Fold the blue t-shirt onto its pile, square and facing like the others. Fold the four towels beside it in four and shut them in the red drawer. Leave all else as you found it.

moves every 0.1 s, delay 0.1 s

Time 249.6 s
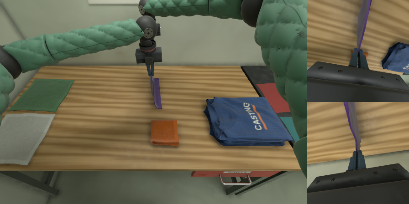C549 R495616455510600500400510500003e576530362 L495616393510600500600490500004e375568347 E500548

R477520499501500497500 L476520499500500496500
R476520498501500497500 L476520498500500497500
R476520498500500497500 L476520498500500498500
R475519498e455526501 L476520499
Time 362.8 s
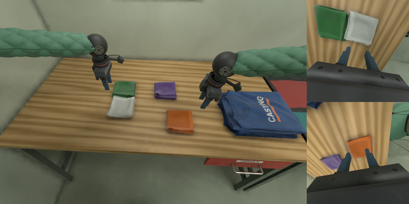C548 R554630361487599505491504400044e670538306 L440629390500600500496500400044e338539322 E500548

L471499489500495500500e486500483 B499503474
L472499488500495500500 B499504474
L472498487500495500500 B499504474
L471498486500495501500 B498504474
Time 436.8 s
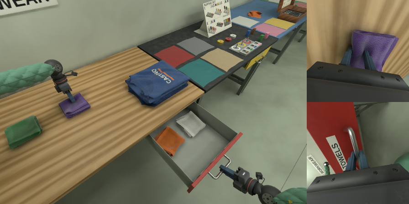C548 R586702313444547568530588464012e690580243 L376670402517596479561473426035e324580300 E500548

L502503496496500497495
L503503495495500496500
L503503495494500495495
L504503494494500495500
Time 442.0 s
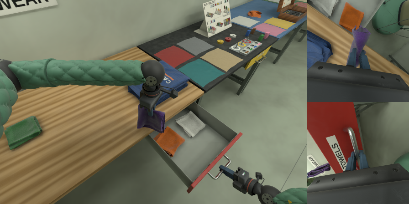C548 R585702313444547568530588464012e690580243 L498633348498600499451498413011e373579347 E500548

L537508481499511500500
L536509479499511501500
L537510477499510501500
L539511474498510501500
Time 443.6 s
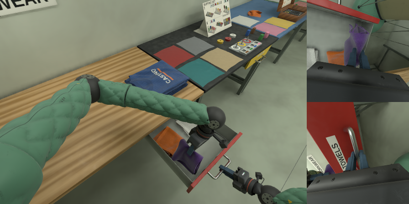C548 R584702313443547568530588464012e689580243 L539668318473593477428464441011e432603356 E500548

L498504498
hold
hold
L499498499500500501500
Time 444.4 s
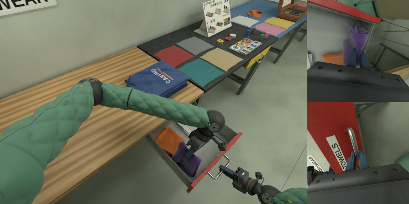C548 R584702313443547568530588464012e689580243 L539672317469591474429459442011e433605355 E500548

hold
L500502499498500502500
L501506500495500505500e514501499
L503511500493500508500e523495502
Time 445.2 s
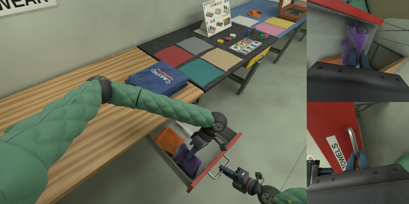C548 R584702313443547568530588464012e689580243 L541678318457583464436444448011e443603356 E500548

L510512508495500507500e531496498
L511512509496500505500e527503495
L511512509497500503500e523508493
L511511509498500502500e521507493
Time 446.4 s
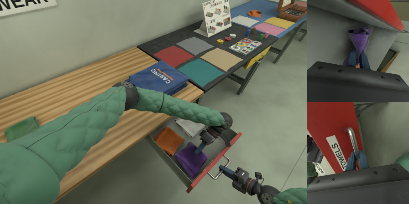C548 R584702313443547568530588464012e688580243 L555695330447572456444431454011e467607350 E500548

L505517504
L502514501e513506493
L500510501
L500505501
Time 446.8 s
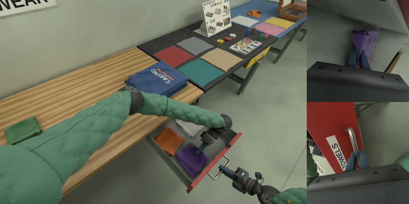C548 R584702313443547568530588464012e688580243 L558702332447573456444431454011e471610347 E500548

hold
hold
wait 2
L499499499
L498499498
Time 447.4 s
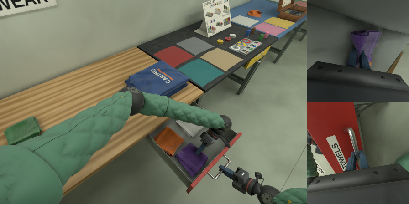C548 R584702313443547568530588464012e688580243 L558704332447573456444432454011e472611347 E500548

hold
L498498499
hold
hold
L499499499500500500504
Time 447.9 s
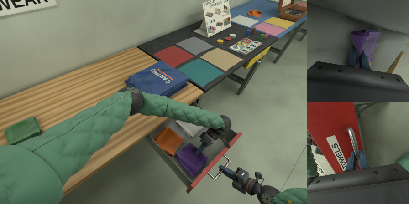C548 R584702313443547568530588464012e688580243 L558704332447573456444432454011e472611347 E500548

hold
L499499499501500500510
hold
L499498499500500500490
hold
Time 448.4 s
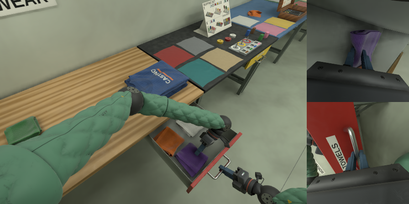C548 R584702313443547568530588464012e688580243 L558704332447573457444432453021e472611347 E500548

hold
hold
L499499499500500500505
hold
hold
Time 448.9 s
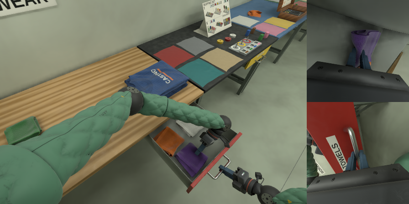C548 R584702313443547568530588464012e688580243 L558704332447573456444432454013e472611347 E500548

hold
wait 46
L499498499500500500507
hold
hold
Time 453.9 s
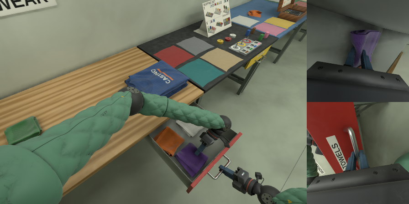C548 R584702313443547568530588464012e688580243 L557704332447573456444431454026e472611347 E500548

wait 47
L499499500500500499503
hold
L500499500
L507498505502500499500
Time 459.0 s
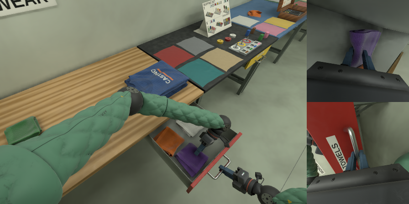C548 R584702313443547568530588464012e688580243 L557704332448573456443432454028e471611347 E500548

L515496512503500497500
L519492515505500494500
L517489514507500492505
L511481511509500490500
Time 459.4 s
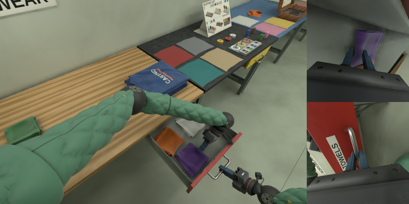C548 R583702313443547568530588464012e688580243 L563702337452578460440437450034e474609347 E500548

L506474507510500488503e484478515
L502468504511500487500
L500466502510500487500
L498466501509499489500
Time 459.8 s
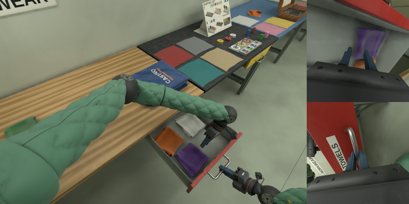C548 R584702313443547568530588464012e688580242 L566692340466590473431456443036e467600353 E500548

L495467501508498491504
L490468500508496492500
L486467499508495492500e473481510
L482466498508493493500e470479510
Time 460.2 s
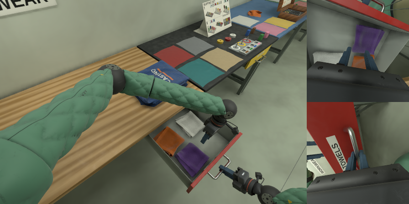C548 R584702313443547568530588464012e688580243 L564679340479596483428473436040e455592358 E500548

L479465498508491494504e470481508
L475464497507489494500e466482507
L474465495506489495500
L476470496504491497500
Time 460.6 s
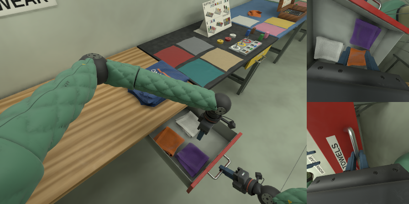C548 R584702313443547568530588464012e689580243 L555664340490599492436487424044e441583362 E500548

L482479496502493498500
L490488498501496499500
hold
hold
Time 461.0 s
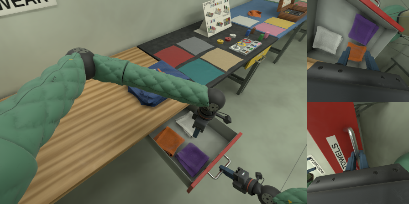C548 R584702313443547568530588464012e689580243 L549657339494600495442492419044e431578364 E500548

hold
hold
hold
L488494501501498499500
L475488504501495499503
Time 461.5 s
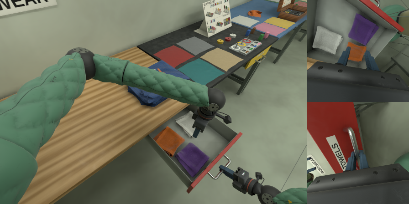C548 R584702313443547568530588464012e689580243 L549657339493600494442492419044e431578364 E500548

L461482508502493498500
L453479509502492498500
L449477509503491498500e447484494
L448478509502490498500e447483491
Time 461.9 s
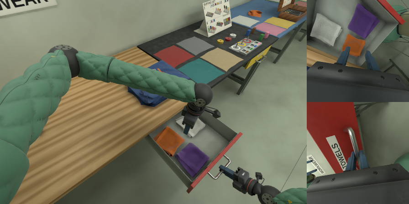C548 R584702313443547568530588464012e689580242 L536651342496600496449495414047e415575363 E500548

L449480508502490498500
L449483508501491499500
L447484509501491499503
L447487509501490499500
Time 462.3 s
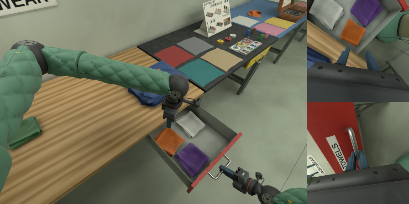C548 R584702313443547568530588464012e689580243 L515643346499600499462499408047e392568358 E500548

L447491508501490500500e448492477
L447494508500490500500e451492475
L447496508500491500500e453492473
L446496508500491500500
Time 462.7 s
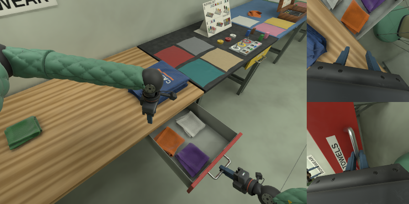C548 R585702313443547568530588464012e690580243 L494640350501600500475500403050e369565348 E500548

L445496508499490500500
L445497508499490500503
L446497507499490500500
L445497508499490500500e460494462
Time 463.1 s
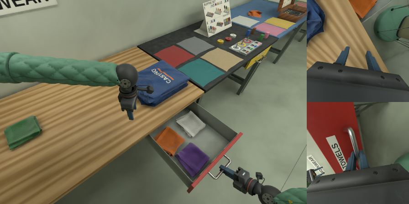C548 R585702313444547568530588464012e690580243 L472638353501600499489499401050e349562333 E500548

L444497508499490500500e461493460
L444497508499490500504e463493459
L444498507499490500500e465495458
L444498507499490499500e469494458
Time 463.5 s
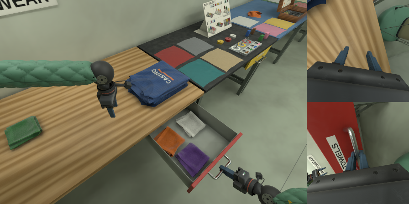C548 R585702313444547568530588464012e690580243 L450638357502600498503498400054e332560316 E500548

L444499506499491499500
L445498505499491500500
L443498505498491500500
L445498504498491500500
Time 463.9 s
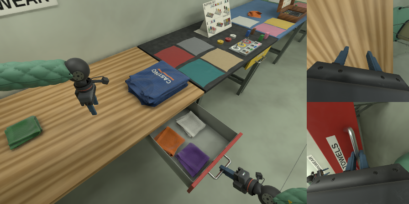C548 R586702313444547568530588464012e690580243 L427638360503600497516496401054e319558298 E500548

L445499503499491500500
L444499503499491500500e484494464
L445499502499492499500
L444500501499492499500
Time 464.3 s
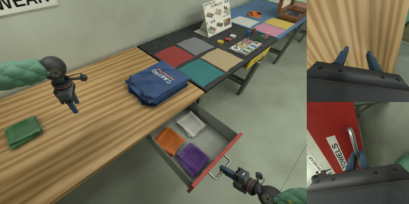C548 R586702313444547568530588464012e690580243 L405637362504600495529494404054e311557281 E500548

L444501499498492500500
L443502498498492500500
L443503497498492500500
L443504497499492500500
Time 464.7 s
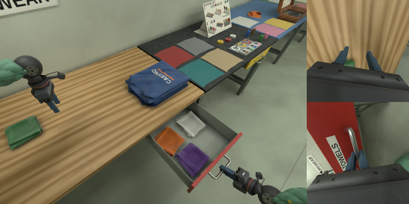C548 R586702314444547568530588464012e691580243 L381638363506600493539491409054e306556266 E500548

L443505496498492500500
L443506496498493500500
L444508496498493500500
L446508496498493500500
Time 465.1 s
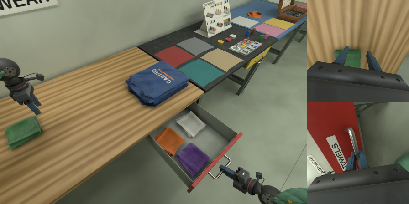C548 R586702314444547568530588464012e691580243 L358641362508599491549488414054e304555255 E500548

L451509496498493500500
L453511497498493500500
L456518498497494499500
L461525498497495499500
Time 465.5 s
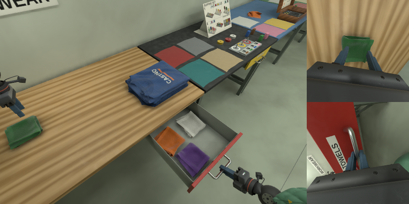C548 R586702314444547568530588464012e691580243 L336645361510599489557485420054e303555249 E500548

L469526498498496499500
L481520498499497500500e501501511
L490511499499498500500
hold
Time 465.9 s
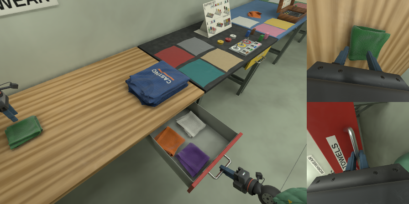C548 R586703314444547568530588464012e691580243 L323656360512598486562481424054e304556250 E500548

L501499499
hold
hold
hold
